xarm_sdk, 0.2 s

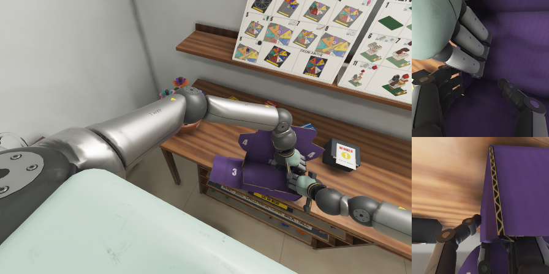R 548 -203 800, 62 17 -77, -33 94 -6, 5, tips 0 -5 143, 23 20 147, 0 18 147, -23 15 146. L 559 -152 830, 15 -40 -90, -19 89 -43, 61, tips 0 40 145, 23 -39 147, 0 -38 146, -23 -37 147. Base. Camera 116 30 1502, 53 26 -81, 44 -90 0
right.set_servo_cartesian([548.3, -203.3, 799.7, -175.9, 39.5, -158.3])
right.set_gripper_position(36)
right.move_thumb(0.0, -5.3, 143.3)
right.move_index(23.0, 20.2, 147.1)
right.move_middle(0.0, 17.7, 146.9)
right.move_ring(-23.0, 15.1, 146.4)
left.set_servo_cartesian([558.8, -152.5, 830.1, -154.8, 3.1, -166.7])
left.set_gripper_position(410)
left.move_thumb(0.0, 40.1, 145.0)
left.move_index(23.0, -38.7, 146.8)
left.move_middle(0.0, -38.5, 146.5)
left.move_ring(-23.0, -37.2, 146.6)
base.move(0.0, 0.0, 0.0)

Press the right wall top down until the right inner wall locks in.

right.set_servo_cartesian([547.0, -199.6, 799.7, -176.0, 39.4, -161.5])
right.set_gripper_position(0)
right.move_thumb(0.0, 12.3, 132.9)
right.move_index(23.0, 10.6, 144.3)
right.move_middle(0.0, 7.5, 143.4)
right.move_ring(-23.0, 5.9, 142.8)
left.set_servo_cartesian([555.3, -139.3, 804.8, -159.5, 3.0, -167.3])
left.set_gripper_position(306)
left.move_thumb(0.0, 39.5, 144.4)
left.move_index(23.0, -12.4, 141.4)
left.move_middle(0.0, -17.9, 143.6)
left.move_ring(-23.0, -28.9, 146.6)
